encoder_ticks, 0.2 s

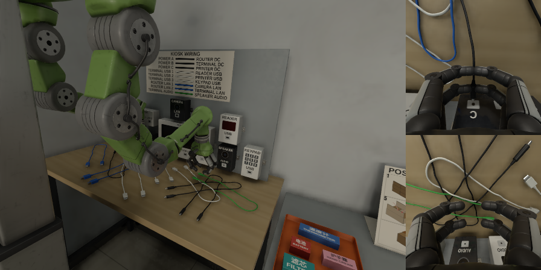R joints 1 -17 43 85 134 128 44, 473 -202 933, 14 0 -99, 0 100 0, 26, tips 18 -21 131, 18 21 131, -18 21 131, -18 -21 131. L joints 10 12 43 36 144 111 44, 578 288 897, 1 0 -100, 0 100 0, 0, tips 19 6 129, 18 -5 130, -18 -10 129, -18 11 129. Torso joints 820. Base. Camera -247 -581 1336, 85 46 -28, 49 -87 6
2055,1854,2537,3010,3576,3504,2544,26,18,-21,131,18,21,131,-18,21,131,-18,-21,131,2167,2187,2540,2462,3692,3309,2544,0,19,6,129,18,-5,130,-18,-10,129,-18,11,129,820,0,0,2048

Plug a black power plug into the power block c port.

2055,1854,2537,3010,3576,3504,2544,26,18,-21,131,18,21,131,-18,21,131,-18,-21,131,2167,2217,2517,2446,3699,3294,2551,0,18,-13,113,18,24,104,-18,19,105,-18,-18,105,820,0,0,2048
